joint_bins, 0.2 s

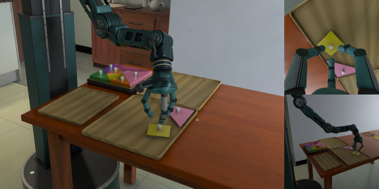R joints 2 40 56 -25 -65 -138, 640 -66 69, -1 1 -100, -76 64 1, 41, tips 0 -29 152, 25 14 152, -25 14 152. Torso joints 669. Base. Camera 1177 -769 530, -61 69 -40, 74 67 4

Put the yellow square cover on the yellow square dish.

129 131 118 127 135 131 71 128 128 128 128 128 128 128 128 128 128 128 128 128
